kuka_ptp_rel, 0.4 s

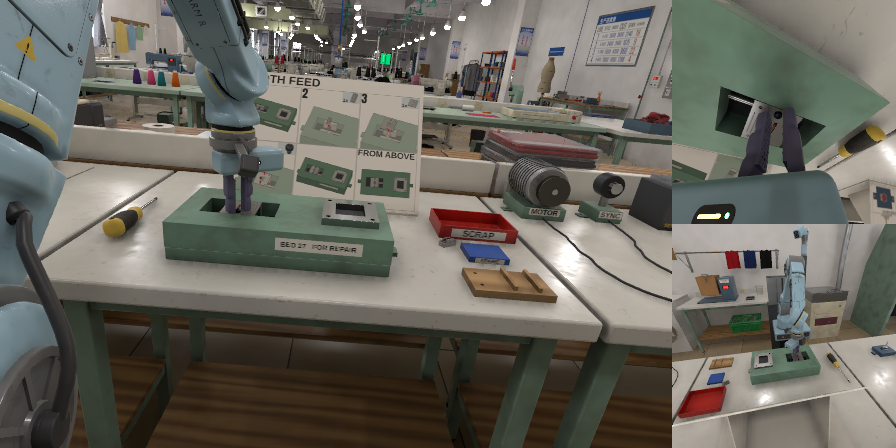R joints -8 32 -13 104 -4 52 -63, 559 -14 77, 0 0 -100, -63 77 0, 15. Torso joints 436. Base. Camera -56 -173 298, 93 -1 -36, 3 -100 8

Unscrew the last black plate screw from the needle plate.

PTP_REL {A1 -10.27, A2 3.07, A3 -14.94, A4 -1.31, A5 10.82, A6 3.35, A7 40.32}
